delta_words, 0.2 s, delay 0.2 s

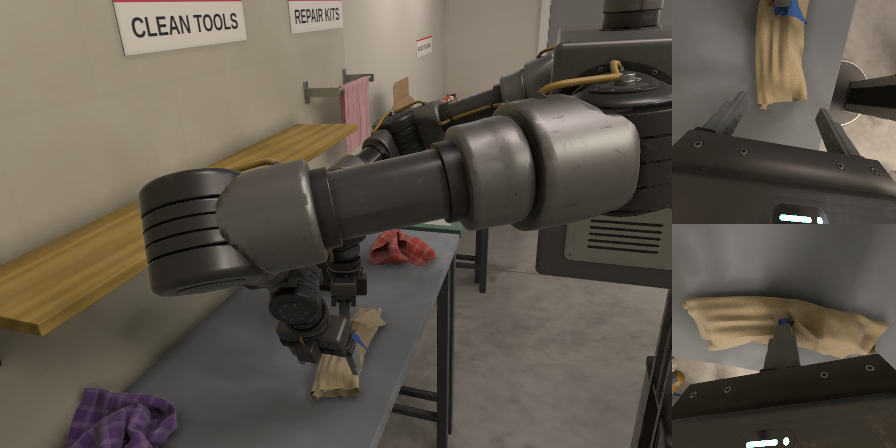R -26 584 858, -5 99 -10, 3 10 99, 0. L -54 550 708, 16 91 38, 93 0 -38, 90. Base. Camera 637, -3 38 92, 100 8 0

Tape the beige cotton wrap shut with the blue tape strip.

R down 6 near 1 L left 1 down 1 away 1 tipaway 0 open 3 B500500500
